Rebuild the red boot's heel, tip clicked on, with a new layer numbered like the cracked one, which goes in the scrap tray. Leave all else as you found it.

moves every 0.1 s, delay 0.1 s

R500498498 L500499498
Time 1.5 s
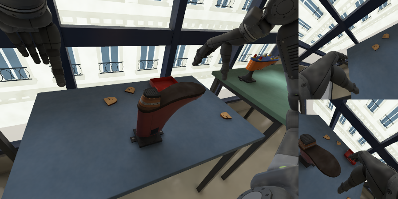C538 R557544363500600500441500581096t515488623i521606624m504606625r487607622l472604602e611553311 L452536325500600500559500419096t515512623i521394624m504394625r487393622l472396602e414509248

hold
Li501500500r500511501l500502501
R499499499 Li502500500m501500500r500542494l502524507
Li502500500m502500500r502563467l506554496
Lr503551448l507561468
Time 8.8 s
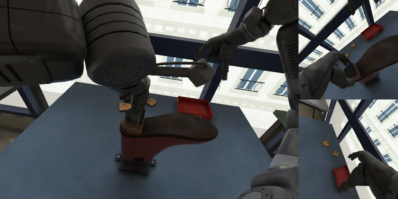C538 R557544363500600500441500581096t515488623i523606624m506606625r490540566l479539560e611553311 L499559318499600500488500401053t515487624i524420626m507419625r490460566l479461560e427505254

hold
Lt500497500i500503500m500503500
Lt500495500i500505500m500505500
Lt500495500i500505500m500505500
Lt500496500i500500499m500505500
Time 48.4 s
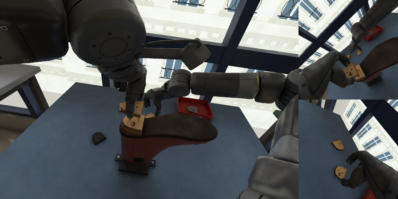C538 R515602371500600500445500584056t515511624i524583625m506582625r490540566l479539560e598535321 L497553319499600500486500401043t515483625i524424625m506426625r490457556l478458551e424505253

hold
L500501498
hold
hold
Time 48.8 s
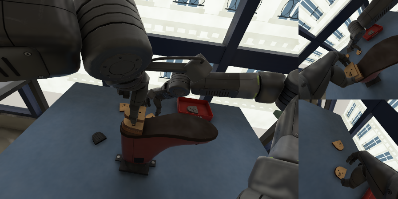C538 R515602371501600500445501584056t515511624i524583625m506582625r490540566l479539560e599535321 L499556319499600500487500401043t515483625i524424625m506426625r490457556l478458551e426506254

hold
L499499499
L498500499500500499500
L498502499499501499500
L499503499
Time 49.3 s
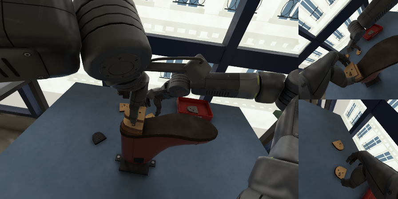C538 R515602371500600500445500584056t515511624i524583625m506582625r490540566l479539560e599535321 L498557319500600500487500401043t515483625i524424625m506426625r490457556l478458551e426506254

L500503499
L500504498
L500505498
L500505499
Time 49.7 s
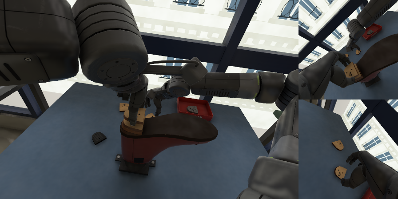C538 R515602371501600500445501584056t515511624i524583625m506582625r490540566l479539560e599535321 L498559319500600499486499401043t515483625i524424625m506426625r490457556l478458551e425508255

L500505499e502499500
L499505498
L499505498
L500504499
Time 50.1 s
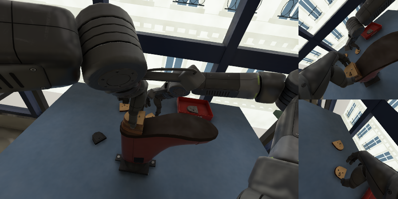C538 R515602371501600500445501584056t515511624i524583625m506582625r490540566l479539560e599535321 L498561319500600499486499401042t515483625i524424625m506426625r490457556l478458551e425507254

L500504499
L500503498
L500502498
hold
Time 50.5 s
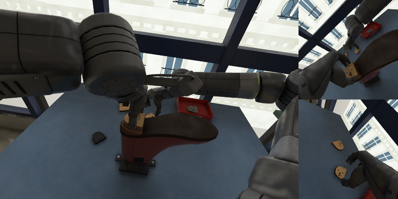C538 R515602371500600500445500584056t515511624i524583625m506582625r490540566l479539560e599535321 L498563319500600499486499401042t515483625i524424625m506426625r490457556l478458551e425508255

hold
R500506500 L500499498
R500515500501501500500 Lt501491499i499504500m500504499
R500521500 L500498498t500497500i500501500m500501500
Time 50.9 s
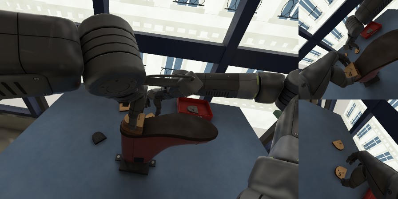C538 R515604372501600500445500584056t515511624i524583625m506582625r490540566l479539560e599535321 L498563319500600499486499401042t515483625i524424625m506426625r490457556l478458551e425508255

R499522500500501501500 Lt500501500i500499500m500499500
R500519500 Lt500501500i500499500m500499500
R500515499500501500500 L499499499t500502500i500498500m500498500
R500507499 Lt500502500i500498500m500498500
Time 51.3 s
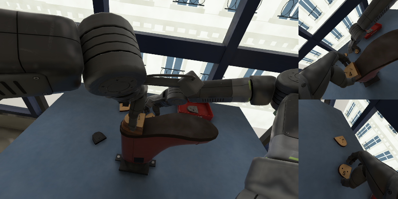C538 R515614372500600500447500585056t515511624i524583625m506582625r490540566l479539560e596536323 L498563318500600499486499401047t515485625i524422625m506424626r490457556l478458551e425508255

Lt500505500i500495500m500493500r500501501l500501501
Lr500501502
Rt500503500i500497500m500498500 Lr500501505l501502505
Rt500505500i500495500m500495500 Lr500501504
